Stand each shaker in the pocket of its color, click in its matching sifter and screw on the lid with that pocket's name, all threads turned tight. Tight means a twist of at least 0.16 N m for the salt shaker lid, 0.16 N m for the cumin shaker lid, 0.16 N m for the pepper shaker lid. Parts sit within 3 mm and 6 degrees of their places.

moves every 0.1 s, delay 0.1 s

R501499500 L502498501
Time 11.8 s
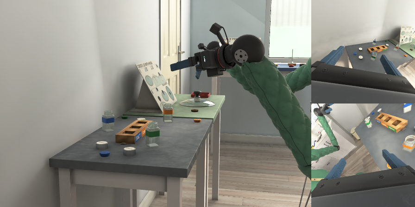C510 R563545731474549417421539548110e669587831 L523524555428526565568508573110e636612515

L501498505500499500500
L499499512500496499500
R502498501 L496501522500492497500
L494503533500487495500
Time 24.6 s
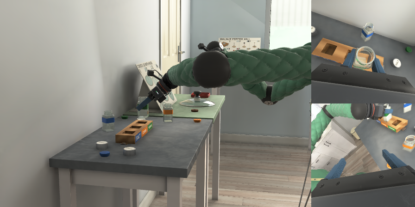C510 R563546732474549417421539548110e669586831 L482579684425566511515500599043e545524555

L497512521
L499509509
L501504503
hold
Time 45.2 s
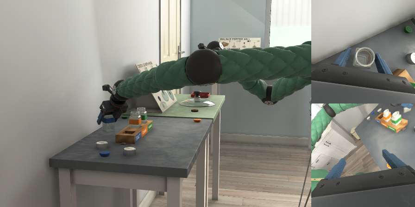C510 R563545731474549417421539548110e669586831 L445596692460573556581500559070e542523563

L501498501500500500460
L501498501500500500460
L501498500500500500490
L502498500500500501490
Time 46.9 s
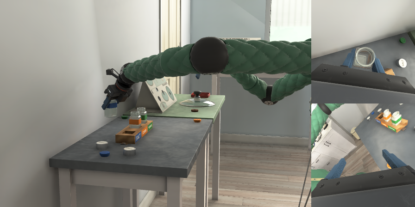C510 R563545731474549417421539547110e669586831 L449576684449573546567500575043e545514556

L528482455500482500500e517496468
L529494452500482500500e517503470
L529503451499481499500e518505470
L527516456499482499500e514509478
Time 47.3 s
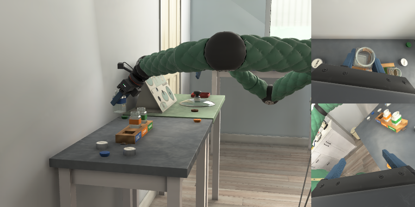C510 R563545731474549417421539548110e669586831 L461570665438572531544500590043e554510539

L523526463500483500500e509513486
L516530475500488500500e504514493
L509527487499494500500e498511502
L505518495
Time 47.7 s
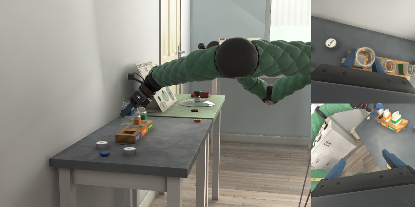C510 R563545731474549417421539548110e669586831 L468581651433573517524500597043e560514530

L503507499
L502500500
hold
hold
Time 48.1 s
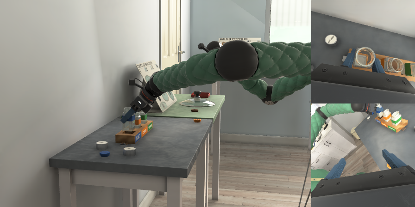C510 R563545731474549417421539548110e669586831 L469585650433573516524500597043e560516530

hold
L501499501
L502500501
L502501501
L502502500
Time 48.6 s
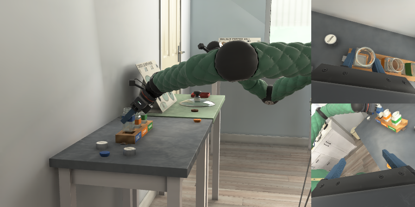C510 R563545731474549417421539548110e669586831 L469586650433573516524500597043e560516530

L502502500
L501503500
L501504501
L501504501
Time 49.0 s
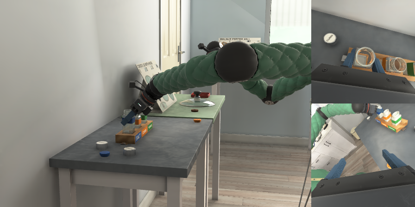C510 R563545731474549417421539548110e669586831 L469588650433573516524500597043e560517530

L502503500
L502503500
L501503500
L501503501
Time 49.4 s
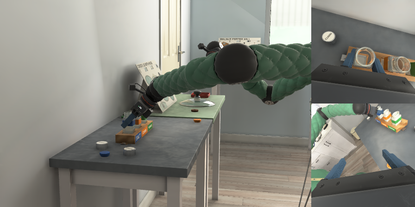C510 R563545731474549417421539548110e669586831 L469590650433573516524500597043e559518530

L501504501
L501504501
L502504500
L502503500
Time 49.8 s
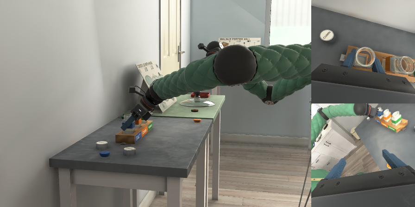C510 R563545731474549417421539548110e669586831 L469593650433573516524500597043e559519531

L501502500
hold
L501500501500500500500
hold
hold
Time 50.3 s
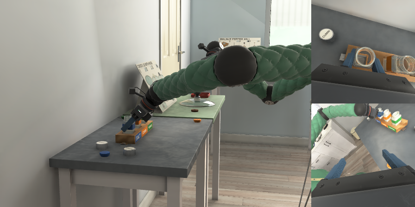C510 R563545731474549417421539548110e669586831 L469594650434573516524500597043e559520531

L501498500
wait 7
L501498500500500500527
hold
hold
hold
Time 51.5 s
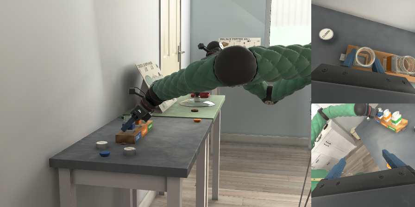C510 R563545731474549417421539548110e669586831 L469594650434573516524500597054e559520531

hold
hold
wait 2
L505491500
L508482499
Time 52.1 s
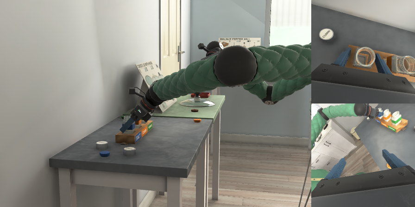C510 R563545731474549417421539548110e669586831 L469594650434573516524500597070e559520530

L513467497500498501500
L516456493500497502500e506489493
L513456482500496502500e511488487
L506461470500496502500e517492480
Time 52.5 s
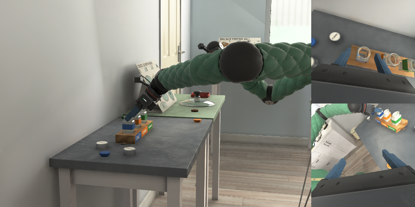C510 R563545731474549417421539547110e669586831 L474579647432572515521500598070e562517526

L498476457500495502500e520499478
L490487450500495503488e523503475
L486497448500495503500e520505480
L484504449500495503500e519507481
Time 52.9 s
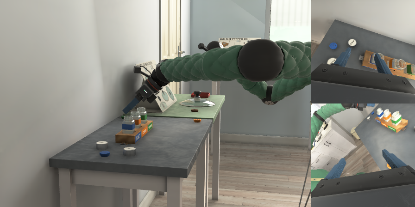C510 R563545731474549417421539548110e669586831 L472571628429569510514500599070e572515515

L483510450500495503500e517507484
L482515452501495503500e513506489
L481519455501495503500
L481522459500496502500
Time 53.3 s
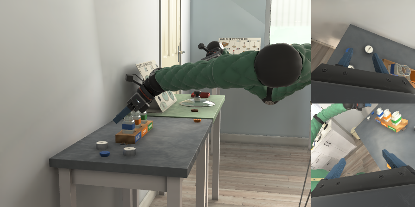C510 R563546731474549417421539548110e669586831 L464577607426567505507500600058e581518507

L485523470499497502500
L491519483
L496511493
L499504498
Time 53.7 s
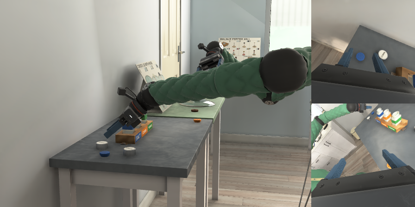C510 R563545731474549417421539548110e669586831 L458586596424565502503500600058e584521505

hold
hold
hold
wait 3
L499505501
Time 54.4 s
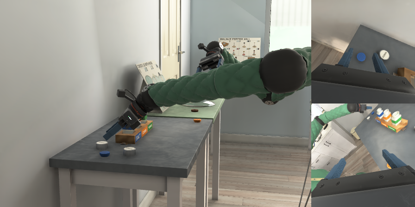C510 R563545731474549417421539548110e669586831 L457587596424565502503500600058e584521505

L497514502
L495523502
L494526501
L496522501e487503511
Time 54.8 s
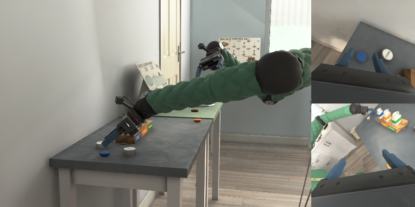C510 R563545731474549417421539548110e669586831 L455595596424565502503500600058e582523506

L498516500
L499507500
L500502501
hold
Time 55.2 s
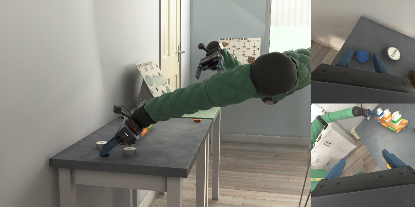C510 R563545731474549417421539548110e669586831 L454601596424565502503500600058e579524509

hold
L501497500500500500460
L501497500500500500460
L501498501500500500460
L501498501500500500460
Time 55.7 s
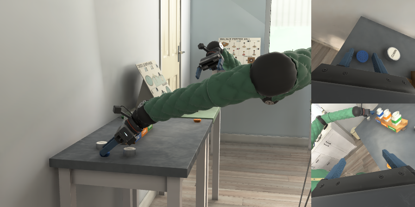C510 R563545731474549417421539548110e669586831 L454601596424565502503500600043e579524509

L502498501500500500490
L502498500500500500490
L501498500500500500490
hold
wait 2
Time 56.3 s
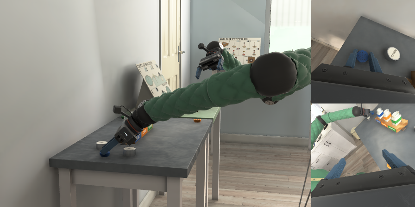C510 R563545731474549417421539548110e669586831 L454601596424565502503500600034e579524509

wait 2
L503490503
L505481507
L510472518
L516467528
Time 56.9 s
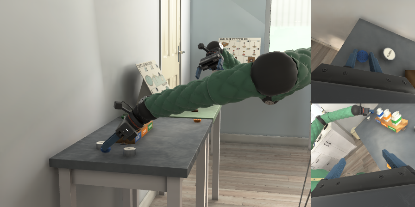C510 R563545731474549417421539548110e669586831 L455597598424565502503500600034e579523508

L520466537e487492511
Re498500499 L522469541e484491514
L523473544e481493518
L523476545e480495519
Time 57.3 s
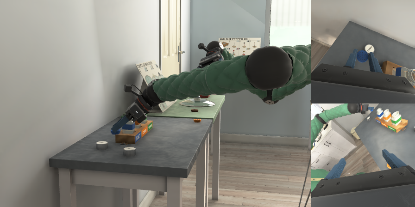C510 R563545732474549417421539548110e670586831 L463584614424565502503500600034e577520511

L523477545e478494522
L523479545e477494524
L524482547e475494527
L522485545e475495528
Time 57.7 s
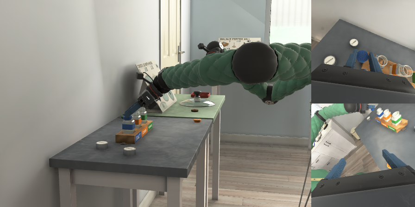C510 R563546731474549417421539548110e669586831 L473575633424565502503500600034e569517518

L518490539e477495527
L511496528
L506499516
L502500507
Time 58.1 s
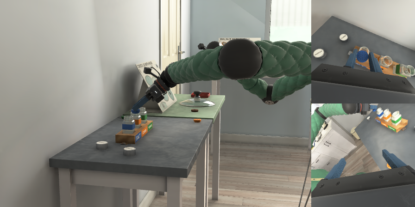C510 R563546731474549417421539547110e669586831 L479572648424565502503500600034e562515528

hold
hold
hold
hold
hold
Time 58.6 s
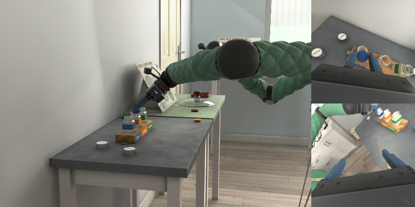C510 R563545731474549417421539548110e669586831 L479573649424565502503500600034e560515529

hold
L495498500
L489499501
L487500501
L487500501
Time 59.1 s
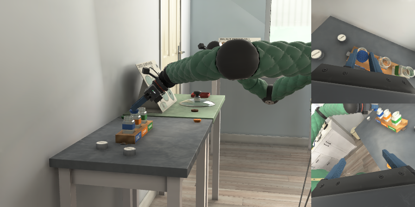C510 R563545731474549417421539548110e669586831 L477573649424565502503500600034e560515530

L491501501
L495503501
L498504500
L500505500
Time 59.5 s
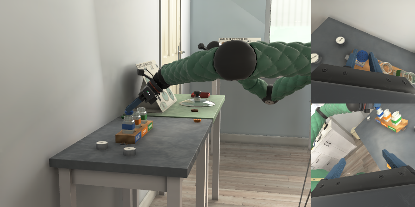C510 R563545731474549417421539548110e669586831 L472575649424565502503500600034e559516531

L501505500e496501505
Re497504497 L502505501e495500506
L501504501
L501505501
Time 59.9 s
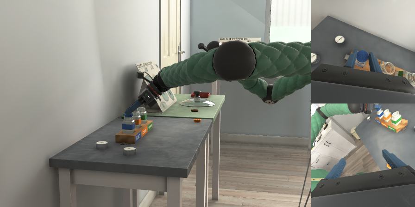C510 R563545731474549417421539548110e669586831 L472577649424565502503500600034e558516532

L501507500
L501509500
L501509500
hold
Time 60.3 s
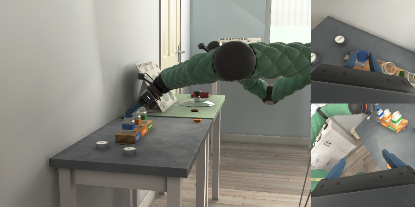C510 R563545731474549417421539548110e669586831 L472578649423564502503501600034e558517532

L501509501501500498500
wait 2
L501505500
L501501500501500498524
L501500500
